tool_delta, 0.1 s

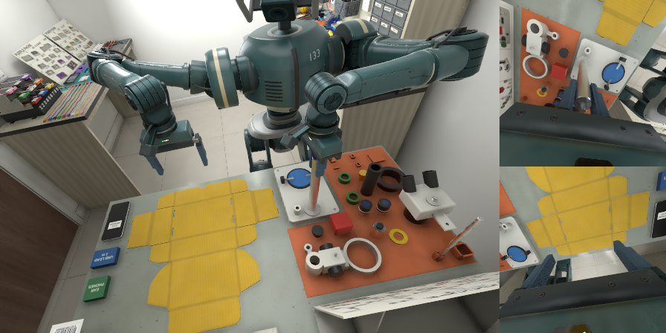R -239 421 423, 0 100 0, -99 0 -15, 110. L 108 455 401, -1 100 0, -27 0 96, 25. Base. Camera 667, -10 73 68, 99 14 0

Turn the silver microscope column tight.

R500500500 L499500500500499558491
